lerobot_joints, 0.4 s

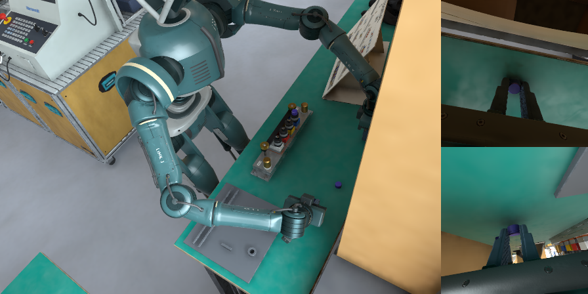R joints 47 39 -57 67 -72 68 -84, 523 -164 23, 0 75 -67, -100 -1 -1, 19. L joints 82 14 -114 45 -77 67 -157, 602 164 15, 0 0 -100, -11 -99 0, 19. Torso joints 391. Base. Camera 670 -676 961, -43 48 -76, 86 49 -17
{"right_j1.pos": 47.3, "right_j2.pos": 38.8, "right_j3.pos": -57.3, "right_j4.pos": 66.9, "right_j5.pos": -72.0, "right_j6.pos": 67.7, "right_j7.pos": -83.9, "right_grip.pos": 17, "left_j1.pos": 82.2, "left_j2.pos": 13.7, "left_j3.pos": -113.6, "left_j4.pos": 44.5, "left_j5.pos": -76.7, "left_j6.pos": 67.0, "left_j7.pos": -156.7, "left_grip.pos": 17, "t1.pos": 390.8, "forward.pos": 0.0, "left.pos": 0.0, "turn_left.pos": 0.0}

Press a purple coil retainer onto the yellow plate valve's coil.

{"right_j1.pos": 47.3, "right_j2.pos": 38.8, "right_j3.pos": -57.3, "right_j4.pos": 67.0, "right_j5.pos": -72.0, "right_j6.pos": 67.6, "right_j7.pos": -83.9, "right_grip.pos": 10, "left_j1.pos": 85.0, "left_j2.pos": 15.4, "left_j3.pos": -113.4, "left_j4.pos": 48.3, "left_j5.pos": -76.7, "left_j6.pos": 68.5, "left_j7.pos": -154.9, "left_grip.pos": 10, "t1.pos": 390.9, "forward.pos": 0.0, "left.pos": 0.1, "turn_left.pos": 0.0}
